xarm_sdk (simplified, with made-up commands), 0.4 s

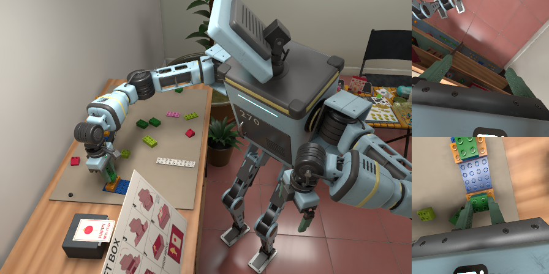R 604 -298 70, -8 12 -99, 83 55 0, 30. L 341 297 205, 0 -1 -100, 49 87 0, 110. Base. Camera 883 475 963, -52 -51 -68, -71 70 1
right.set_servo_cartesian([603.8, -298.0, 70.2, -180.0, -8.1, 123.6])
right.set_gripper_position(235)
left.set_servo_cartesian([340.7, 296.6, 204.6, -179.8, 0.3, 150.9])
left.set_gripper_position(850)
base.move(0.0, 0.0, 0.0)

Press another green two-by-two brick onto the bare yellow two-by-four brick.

right.set_servo_cartesian([603.6, -297.1, 66.1, -180.0, -8.1, 123.7])
right.set_gripper_position(157)
left.set_servo_cartesian([340.6, 296.8, 204.6, -179.8, 0.3, 150.9])
